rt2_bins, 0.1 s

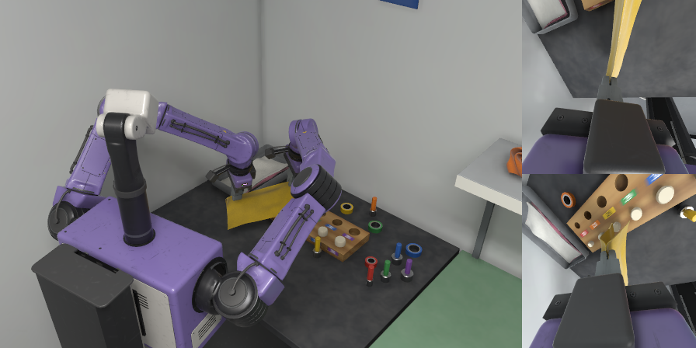R 639 -57 184, 15 23 -96, -60 -75 -28, 2. L 492 52 185, 16 23 -96, -59 -75 -28, 2. Base. Camera -561 -700 1159, 69 44 -57, 52 -85 -2

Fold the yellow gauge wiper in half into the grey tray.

0 131 131 129 129 126 136 255 129 128 130 129 125 135 255 128 128 128
